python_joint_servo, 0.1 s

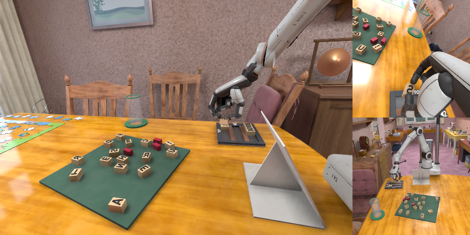R joints 57 15 121 47 35 -83, 437 -361 102, 2 19 -98, 90 -43 -6, 16, tips 24 40 155, 25 91 157, 9 64 89, -15 61 79, -31 60 72. Torso joints 578. Base. Camera 471 361 376, 23 -91 -35, -97 -23 -4
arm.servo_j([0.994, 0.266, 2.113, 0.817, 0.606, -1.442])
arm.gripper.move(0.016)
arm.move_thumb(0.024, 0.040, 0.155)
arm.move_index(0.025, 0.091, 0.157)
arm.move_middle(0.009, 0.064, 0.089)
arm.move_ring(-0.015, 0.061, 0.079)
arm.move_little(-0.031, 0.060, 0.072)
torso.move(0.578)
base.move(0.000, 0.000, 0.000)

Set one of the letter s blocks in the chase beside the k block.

arm.servo_j([1.147, 0.327, 2.047, 0.654, 0.859, -1.735])
arm.gripper.move(0.001)
arm.move_thumb(0.025, 0.055, 0.149)
arm.move_index(0.027, 0.077, 0.151)
arm.move_ring(-0.014, 0.061, 0.080)
